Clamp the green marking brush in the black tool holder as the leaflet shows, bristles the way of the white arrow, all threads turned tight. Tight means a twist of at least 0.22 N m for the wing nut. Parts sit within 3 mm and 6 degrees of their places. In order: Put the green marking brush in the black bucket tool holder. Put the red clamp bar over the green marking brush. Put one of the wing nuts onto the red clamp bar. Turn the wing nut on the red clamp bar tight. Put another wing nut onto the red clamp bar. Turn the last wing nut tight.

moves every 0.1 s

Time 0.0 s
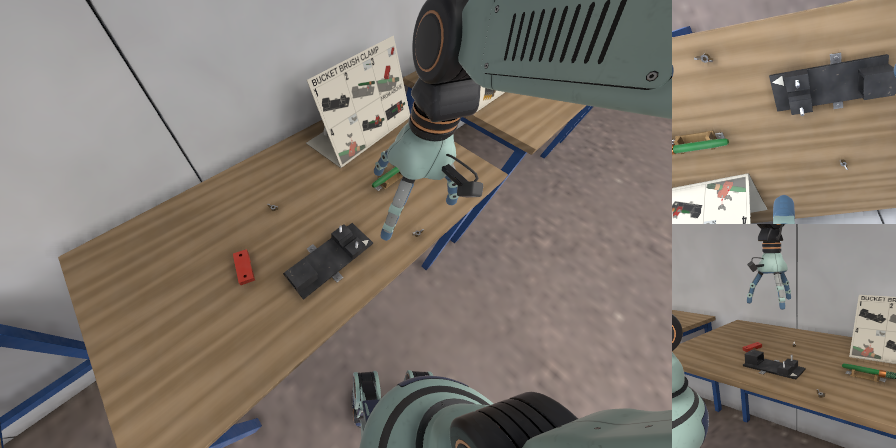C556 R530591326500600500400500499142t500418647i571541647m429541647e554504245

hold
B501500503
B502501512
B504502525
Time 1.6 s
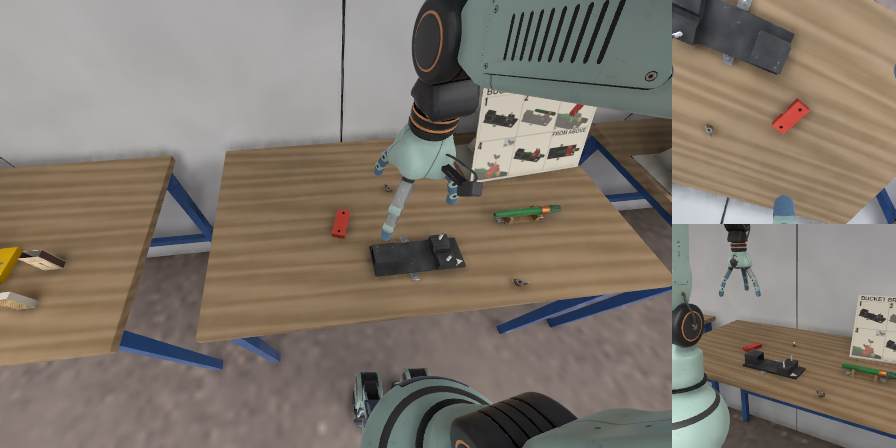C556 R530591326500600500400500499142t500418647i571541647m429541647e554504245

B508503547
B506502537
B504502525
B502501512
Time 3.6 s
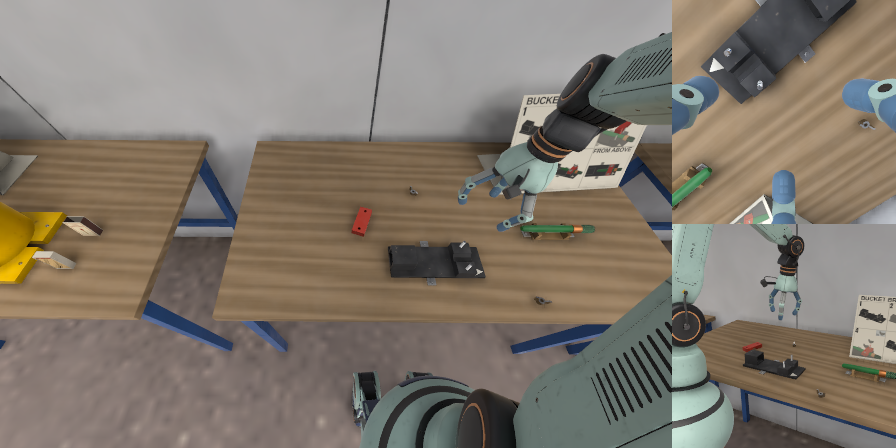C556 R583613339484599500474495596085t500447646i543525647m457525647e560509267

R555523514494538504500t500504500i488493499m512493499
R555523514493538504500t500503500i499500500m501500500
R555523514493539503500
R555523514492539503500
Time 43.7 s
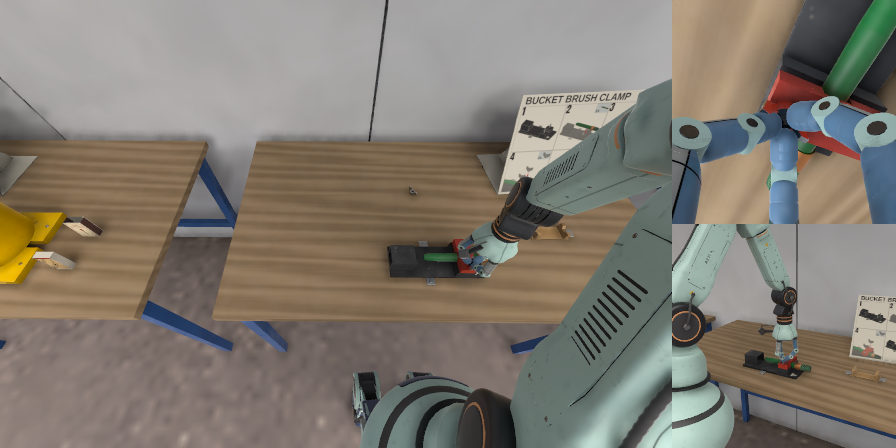C556 R589656325501600500516500599004t500489643i514503644m496502640e567518284

R494502500500515501500i488499495m499500500
R494502500500512500500
R493502500500511500500t500504498i485498494m502498499
R498500501500499500500t500506497i483497492m505497497
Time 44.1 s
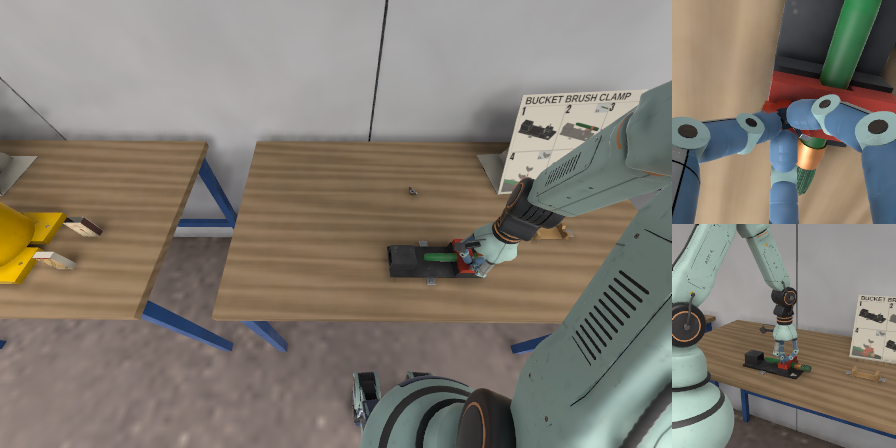C556 R589656325500600501533499594005t500489643i515502644m495503640e568518284

hold
hold
hold
hold
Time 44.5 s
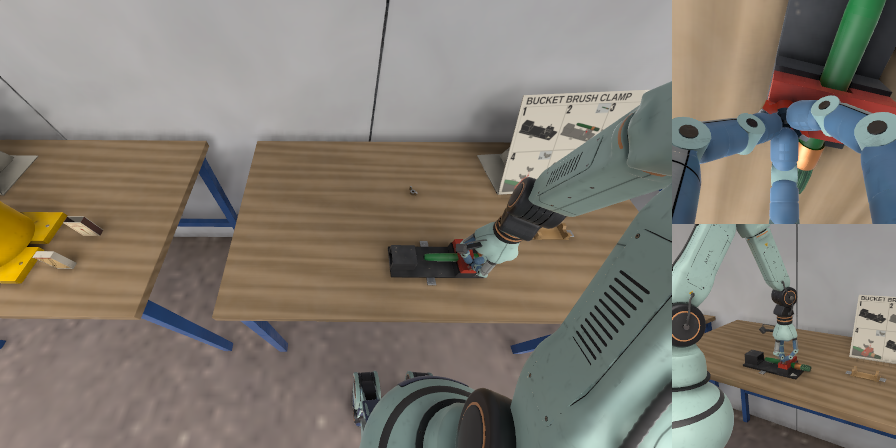C556 R589655325500600501529499596003t500490643i515502644m497502639e568518284

R498500501i485495492
R498499501t500502498i488497494m499500500
R498498501t500494502i498503500m490505505
R498495501t500487503i506507502m483509507
R498487500t500486504i509509503m484509506
R496481502500502500500t500485504i508508503
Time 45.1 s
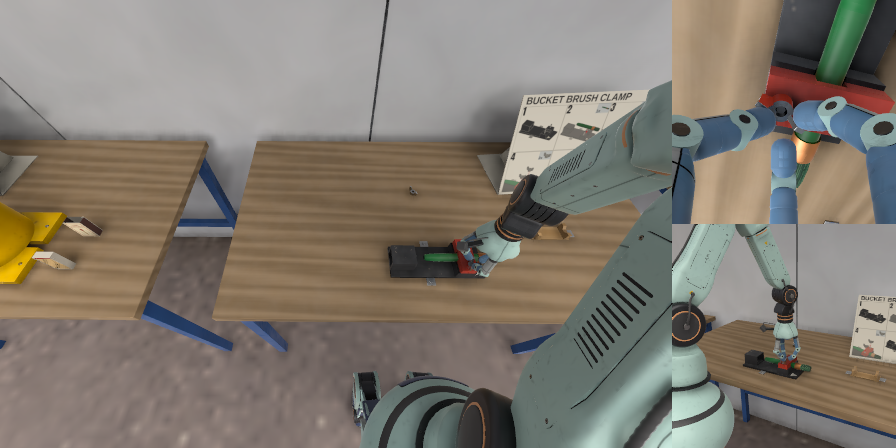C556 R589653325500600501529499596022t500482644i518508645m483509645e567517282

R491480518500507500500t500489503
R487482538499512500500t500498501
R483488552499515500500t500502500i500501500
R481494558500516500500
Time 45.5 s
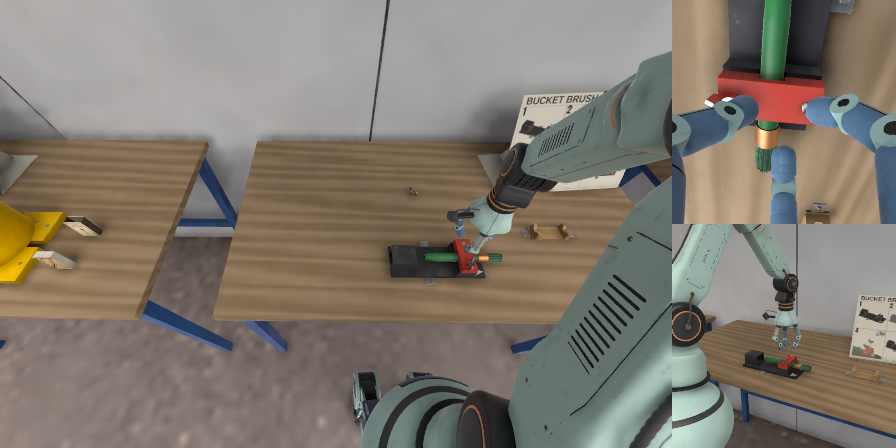C556 R584645339500600500544500590035t500473647i522513647m479512646e564518284

R479498559501516500500
R479499560501516500500
R479501561501516501500
R480504560501516501500
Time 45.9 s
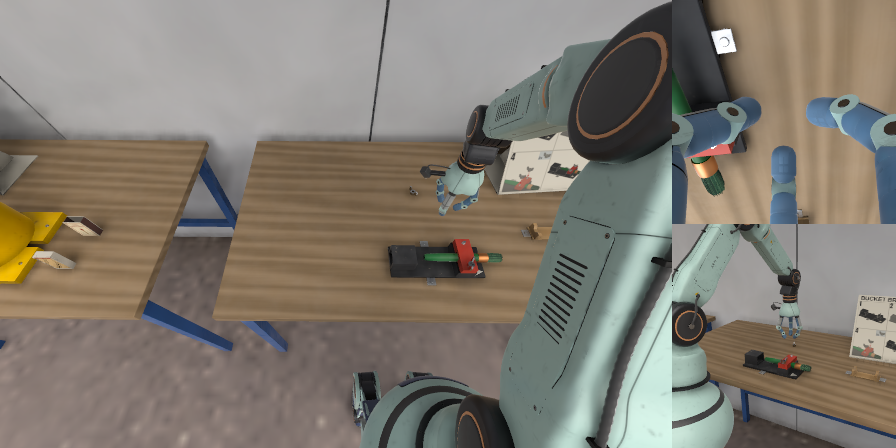C556 R574645366500600499564500577034t500474647i522513647m479512646e562528298

R481508558501516500500
R480512557501516500500
R482521551501516500500
R486528541501514500500
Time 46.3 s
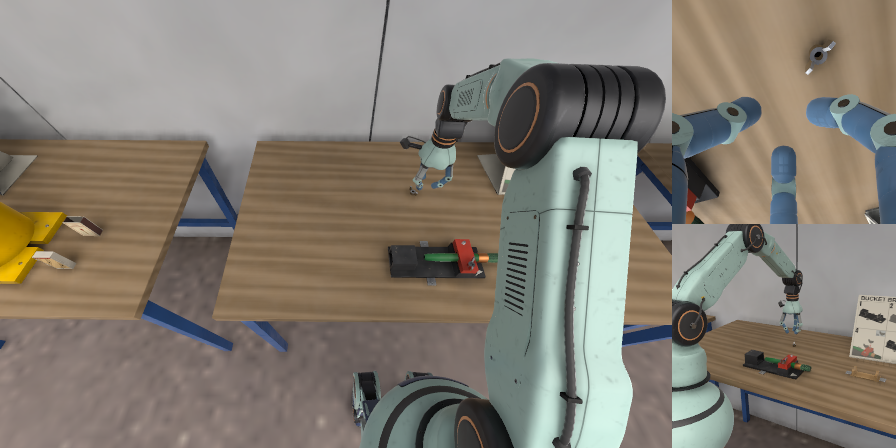C556 R566650389500600499581500559034t500474647i522513647m479512646e559545314

R491528527501511500500
R497523512501507500500
R500513503
R500504501501501500500
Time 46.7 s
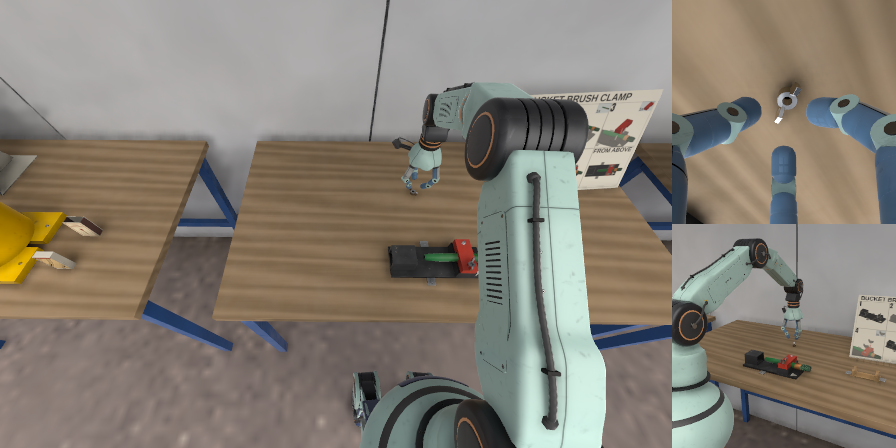C556 R563659397500600499587500549034t500474647i522513647m479512646e558556320

hold
hold
R503508500501499501500
R505516501
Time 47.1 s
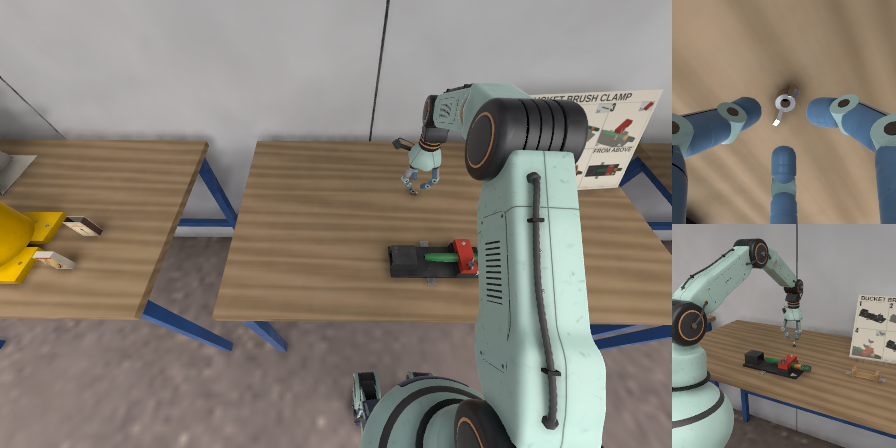C556 R564661397500600500587500549034t500474647i522513647m479512646e558557320

R504520501
R501521500501499500500
R500517500
R500512500
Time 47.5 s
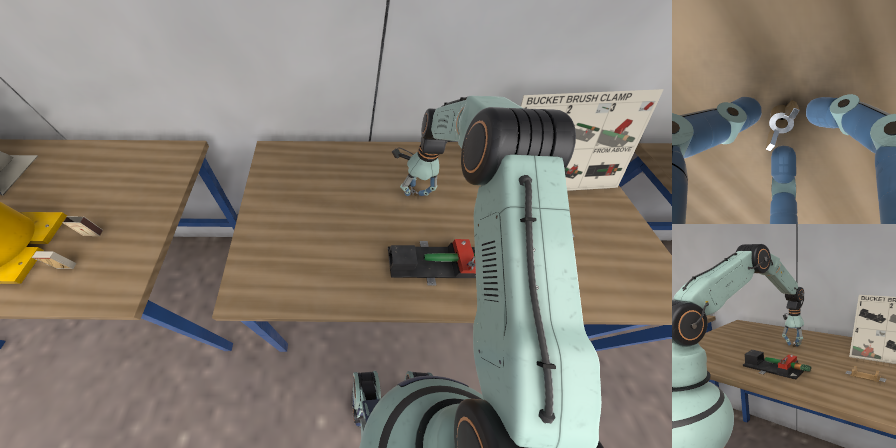C556 R564669397499600501586500550034t500474647i522513647m479512646e559561322

R500505500
hold
hold
Rt500506500i496497500m503498501
hold
